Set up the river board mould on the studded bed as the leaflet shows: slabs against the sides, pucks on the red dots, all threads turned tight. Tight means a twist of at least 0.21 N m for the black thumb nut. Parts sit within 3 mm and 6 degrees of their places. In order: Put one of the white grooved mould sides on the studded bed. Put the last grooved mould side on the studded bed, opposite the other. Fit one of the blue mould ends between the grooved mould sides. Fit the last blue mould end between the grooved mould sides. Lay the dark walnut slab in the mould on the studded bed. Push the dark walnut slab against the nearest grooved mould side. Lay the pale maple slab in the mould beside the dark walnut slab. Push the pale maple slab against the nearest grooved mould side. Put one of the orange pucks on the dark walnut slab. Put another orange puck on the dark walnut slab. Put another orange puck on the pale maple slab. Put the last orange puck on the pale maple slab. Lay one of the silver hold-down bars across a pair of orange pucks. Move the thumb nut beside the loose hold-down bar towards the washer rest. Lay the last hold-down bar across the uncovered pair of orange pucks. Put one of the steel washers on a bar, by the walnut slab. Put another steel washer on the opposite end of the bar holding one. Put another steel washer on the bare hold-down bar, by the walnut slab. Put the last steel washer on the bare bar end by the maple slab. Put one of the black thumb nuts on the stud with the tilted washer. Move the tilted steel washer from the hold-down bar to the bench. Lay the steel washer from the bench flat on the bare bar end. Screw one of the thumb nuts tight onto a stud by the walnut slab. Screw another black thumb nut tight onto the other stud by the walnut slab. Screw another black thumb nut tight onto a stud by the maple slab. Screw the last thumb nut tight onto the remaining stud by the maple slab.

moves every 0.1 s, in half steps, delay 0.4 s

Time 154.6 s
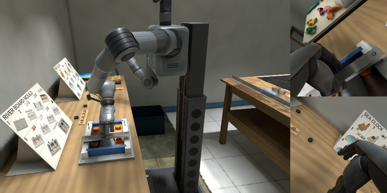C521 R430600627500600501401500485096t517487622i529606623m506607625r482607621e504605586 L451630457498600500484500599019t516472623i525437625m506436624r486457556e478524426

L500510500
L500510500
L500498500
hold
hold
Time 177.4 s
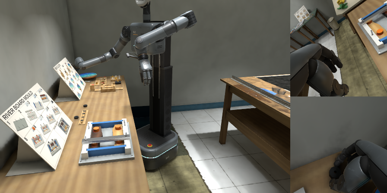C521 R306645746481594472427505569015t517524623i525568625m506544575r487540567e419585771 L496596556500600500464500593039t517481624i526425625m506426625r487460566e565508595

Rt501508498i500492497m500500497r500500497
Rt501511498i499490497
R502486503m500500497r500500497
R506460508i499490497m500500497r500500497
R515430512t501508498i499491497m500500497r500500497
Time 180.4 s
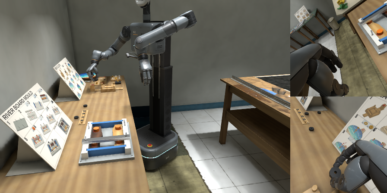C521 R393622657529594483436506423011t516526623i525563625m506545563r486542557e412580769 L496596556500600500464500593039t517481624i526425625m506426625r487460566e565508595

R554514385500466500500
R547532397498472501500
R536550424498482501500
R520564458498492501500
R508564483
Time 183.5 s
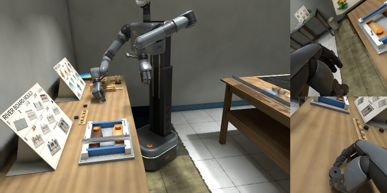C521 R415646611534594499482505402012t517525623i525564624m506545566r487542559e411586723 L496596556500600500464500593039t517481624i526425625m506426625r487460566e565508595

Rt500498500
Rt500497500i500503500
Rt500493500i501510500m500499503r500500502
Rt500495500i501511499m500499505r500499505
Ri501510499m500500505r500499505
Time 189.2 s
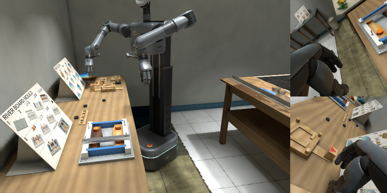C521 R372619706500600500508500400040t517518623i526575624m506575624r487540566e408519789 L496596556500600500464500593039t517481624i526425625m506426625r487460566e564507595

R423500608502490499500
R412502596502492499500
R401504561502494499500e487608506
R396510516502494499500e466620474 Le500504500
R409520478
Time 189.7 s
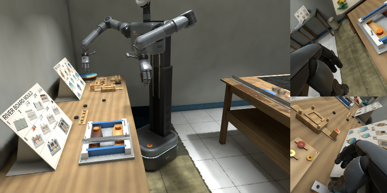C521 R354618736500600499518499402042t517518624i526576624m506576624r487540567e409517790 L496596555500600500464500593039t517481624i526425625m506426625r487460566e564507595

R433530460
R462534460
R484532468
R496522483
R498508494
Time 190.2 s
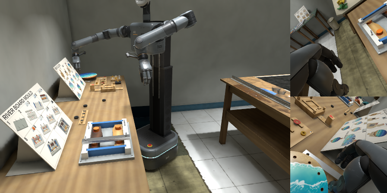C521 R330622740500600499522499402042t517518624i526576624m506576624r487540567e401544782 L495596556500600500464500593039t517481624i526425625m506426625r487460566e565508595

hold
hold
R501518490
R500538478
R503546472
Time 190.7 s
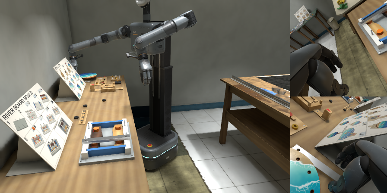C521 R328626736500600500522500402042t517518624i526576624m506576624r487540567e399549777 L496596556500600500464500593039t517481624i526425625m506426625r487460566e565508595

R505544471
R507544474
R508544480
R508542490
R505538497
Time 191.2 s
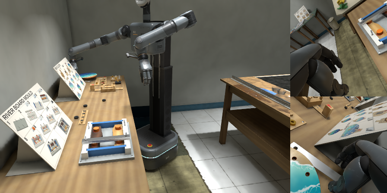C521 R328636731500600500521500402042t517518624i526576624m506576624r487540567e398555773 L495596556500600500464500593039t517481624i526425625m506426625r487460566e565508595

R502522499
hold
R500508500
hold
hold
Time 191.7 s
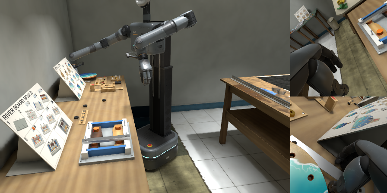C521 R329645728500600500521500402043t517517624i526576624m506576624r487540567e398560769 L496596556500600500464500593039t517481624i526425625m506426625r487460566e565508595

R499504503t499503500i500498500m500498500
R499500503t499505500i500496500m500495500
R500500500t500505500
Rt500505500i500496500m500495500
Rt500505500i500496500m500496500
Rt500505500i500496500m500496500
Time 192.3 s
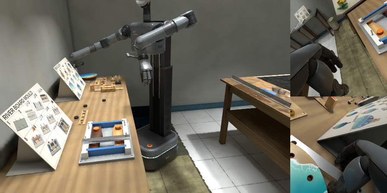C521 R329645728500600500521500402041t517518624i526575624m506575624r487540567e398560769 L496596556500600500464500593039t517481624i526425625m506426625r487460566e565508595

Rt500505500i500496500m500496500
Rt500501500i500496500m500496500
Ri500496500m500496500
Ri500496500m500495500
Ri500496500m500495500
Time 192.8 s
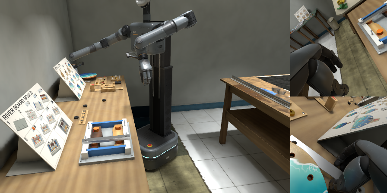C521 R329645728500600500521500402029t517523624i525568624m506568624r487540567e398560769 L496596556500600500464500593039t517481624i526425625m506426625r487460566e565508595

R500500500i500496500m500501500
R498496501t500503500i500500501m500499500
R498488501t501518496i500494498m500493497r500500499
R500478500t503533489i499486494m500485493r500500497e496482512
R500468500t505541482i498480491m500480490
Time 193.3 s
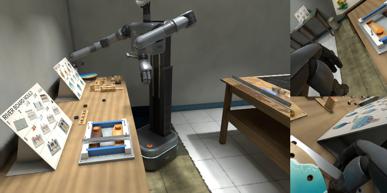C521 R329645728500600500521500402024t517522624i525563625m506562625r487540567e398560769 L496596556500600500464500593039t517481624i526425625m506426625r487460566e565508595

R495458503500506500500r500500497
R490454507500510500500i498479491m500480490r500500497
R491450511499512498500r500500497
R494448516499510498500r500500497
R500448526500508500500
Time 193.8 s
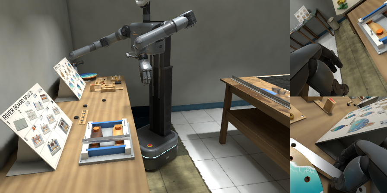C521 R329640728500600500521500402019t516526623i525562624m506562624r487540564e398556773 L495596556500600500464500593039t517481624i526425625m506426625r487460566e565508595

R510450537r500501497
R525466556
R539484570e527450545
R558490567499502498500r500501499e535436549
R575488549e535416542
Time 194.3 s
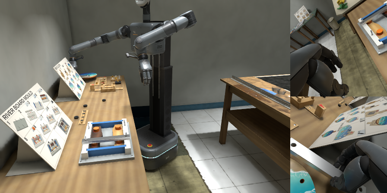C521 R328626732500600500512500401019t516526623i525562624m506562624r487540560e401547781 L495596556500600500464500593039t517481624i526425625m506426625r487460566e565508595

R585490502e522406519
R584490457500498500500
R582494432
R576494423501498497500
R570494420501496497500
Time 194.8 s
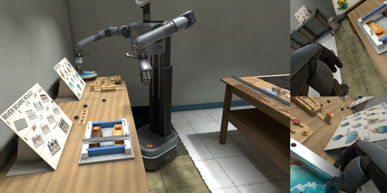C521 R343622747499600500511500401019t516526623i525562624m506562624r487542557e409526792 L495596556500600500464500593039t517481624i526425625m506426625r487460566e564507595

R563492418
R554492411499496498500
R546494407
R539492400498496501500
R535492398
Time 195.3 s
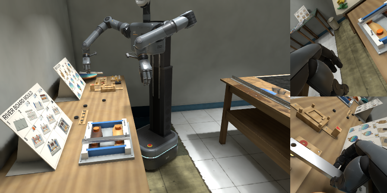C521 R364621727500600500514501401019t516526623i525562624m506562624r487542557e409511787 L496596555500600500464500593039t517481624i526425625m506426625r487460566e565508595

R533492397500498500500
R533492397500496500500
R533490397
R533490397498498501500
R534492399498498501500
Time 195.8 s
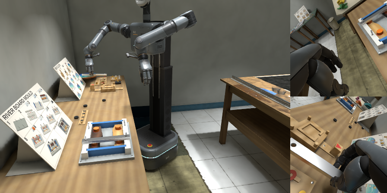C521 R376619701500600500517500401019t516526623i525562624m506562624r487542557e407528790 L496596556500600500464500593039t517481624i526425625m506426625r487460566e565508595

R533492401498498501500
R529492414497498499500
R525492426499498498500
R520494444500498500500
R514496460
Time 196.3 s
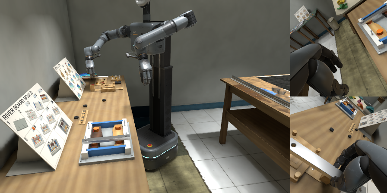C521 R385618673500600501519500402019t516526623i525562624m506562624r487542557e400551778 L496596556500600500464500593039t517481624i526425625m506426625r487460566e565508595

R508496480
R503496493
R500498500
hold
hold
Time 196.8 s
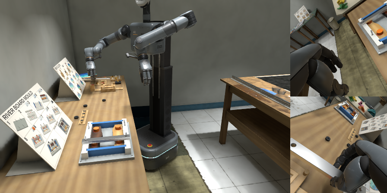C521 R390616657500600500521500402019t516526623i525562624m506562624r487542557e397559767 L496596555500600500464500593039t517481624i526425625m506426625r487460566e565508595

hold
B500500502
B500500508
B500500517
B500500528
R503498498 L504500499 B500500537
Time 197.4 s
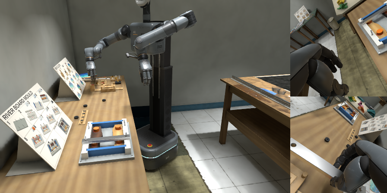C521 R390616656500600500521500402019t516526623i525562624m506562624r487542557e397559767 L496596556500600500464500593039t517481624i526425625m506426625r487460566e565508595

B500500544
R503498498 B500500551
B500500557
Rt507539482r500501499 L503500501 B500500563
B500500568
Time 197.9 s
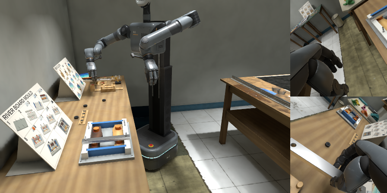C521 R396616646500600500530500404019t516526623i525562624m506562624r487542557e391560754 L510596555500600500455500589039t517481624i526425625m506426625r487460566e577508602

B500500573
B500500577
B500500580
R502498499 B500500582
B500500582
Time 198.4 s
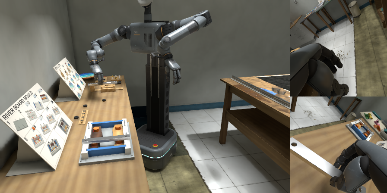C521 R414616621500600500551500414019t517526623i525562624m506562624r486543556e384560724 L546596559500600500436500577039t517481624i526425625m506426625r487460566e602508622

R501498502 B500500582
B500500580
B500500578
B500500574
Rt504539483m500481491 B500500570
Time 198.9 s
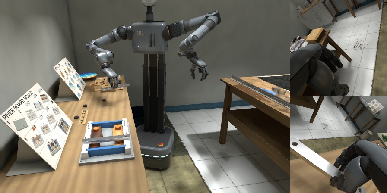C521 R446616596500600500575500433019t518526623i525562624m506562624r486543556e386560685 L590596577500600500416500554039t517481624i526425625m506426625r487460566e624508654

B500500564
R498498501 B500500558
B500500551
B500500544
L497498499 B500500536
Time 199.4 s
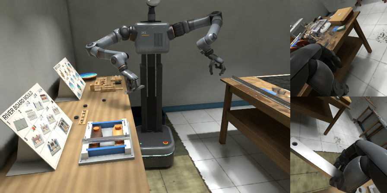C521 R481616583500600500590500457019t517526623i525562624m506562624r486543556e398560652 L625596606500600500404500528039t517481624i526425625m506426625r487460566e636508687

R497498499 B500500527
B500500518
L499500498 B500500509
L498500497 B503500503
R498498501 B509500500
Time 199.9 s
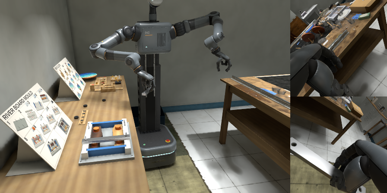C521 R503616580500600500596500473019t517526623i525562624m506562624r486543556e408560635 L641596627499600500401500511039t517481624i526425625m506426625r487460566e638508707

R499500498 B517500499
B527500499
B536500500
B544500500
B550500500
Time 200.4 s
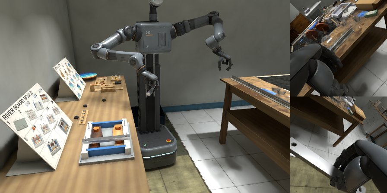C521 R507616578500600500597500476019t517526623i525562624m506562624r486543556e411559630 L643596628500600500400500508039t517481624i526425625m506426625r487460566e639508705

B556500500
B561500501
B565500501
B567500500
B568500500
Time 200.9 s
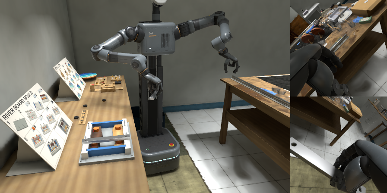C521 R513616555500600500597500476019t517526623i525562624m506562624r486543556e417559606 L650596605500600500400500508039t517481624i526425625m506426625r487460566e646508681

B568500500
B566500500
B563500500
B559500500
B554500500
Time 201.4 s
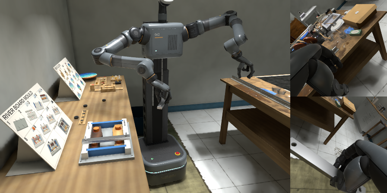C521 R523616520500600500597500476019t517526623i525562624m506562624r486543556e428559571 L660596570500600500400500508039t517481624i526425625m506426625r487460566e656508646

B548500500
B540500500
B532500500
B523500500
B514500500
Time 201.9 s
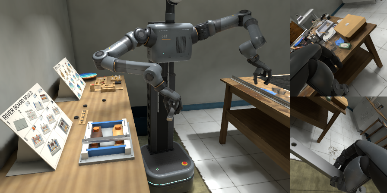C521 R532617488500600500597500476019t517526623i525562624m506562624r486543556e437559541 L669596539500600500400500508039t517481624i526425625m506426625r487460566e665508616

B505500499
B501500491
B500500477
R497498502 B500500460
L497500495 B499500447
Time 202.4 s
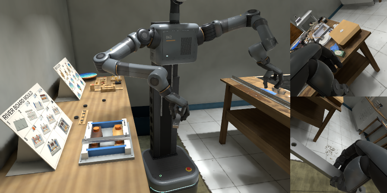C521 R536617475500600501597500476019t517526623i525562624m506562624r486543556e440559530 L673597526500600500400499508039t517481624i526425625m506426625r487460566e668508605

B500500438
R496498501 L496498498 B500500432
L498498501 B500500429
B500500429
B500500433
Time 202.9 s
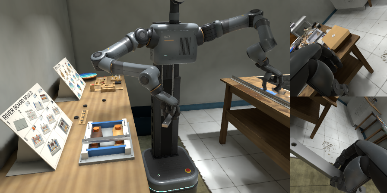C521 R519616478500600500593500464019t517526623i525562624m506562624r486543556e429559546 L662596510499600500402499521039t517481624i526425625m506426625r487460566e666508586

B500500439
B500500449
B500500461
R503498501 L504500502 B500500476
R504498499
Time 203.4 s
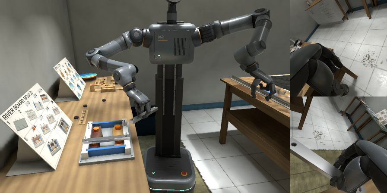C521 R486616487500600500580500441019t517526623i525562624m506562624r486543556e417559577 L632596481500600500411500546039t517481624i526425625m506426625r487460566e656508554

R506498498 L506500501
hold
L501500502
R498498501
hold
